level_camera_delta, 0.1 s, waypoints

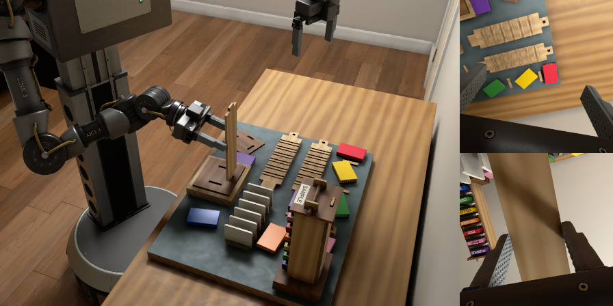R -9 752 957, 89 26 -37, 38 -2 92, 58. L 208 580 1121, 0 100 0, 76 0 65, 110. Base. Camera 1756, 0 64 77, 100 0 0

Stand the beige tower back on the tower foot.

R500508500498499501490 L501500500 B500500499
